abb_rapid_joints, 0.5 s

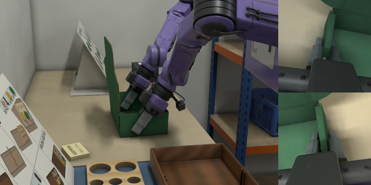R joints 107 48 48 114 -117 -51 91, 549 -186 30, 55 10 -83, 17 -99 -1, 22. L joints 108 12 51 108 -101 -74 139, 513 39 30, 57 9 -81, 16 -99 0, 13. Torso joints 735. Base. Camera 546 1136 484, -4 -95 -30, -100 4 0
T_ROB_R: MoveAbsJ [107.2,48.1,48.2,114.3,-116.8,-51.1,91.4], vmax, fine, tool0;
T_ROB_R: g_MoveTo 22.0;
T_ROB_L: MoveAbsJ [108.2,11.7,50.6,107.6,-101.1,-73.5,138.8], vmax, fine, tool0;
T_ROB_L: g_MoveTo 13.3;
Set_torso [735.0];
Set_base [0.0,0.0,0.0];

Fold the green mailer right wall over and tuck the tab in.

T_ROB_R: MoveAbsJ [104.4,45.4,47.8,112.6,-123.1,-55.6,97.7], vmax, fine, tool0;
T_ROB_R: g_MoveTo 21.9;
T_ROB_L: MoveAbsJ [106.9,11.0,50.1,106.0,-102.0,-72.7,138.4], vmax, fine, tool0;
T_ROB_L: g_MoveTo 8.6;
Set_base [0.1,0.0,0.0];
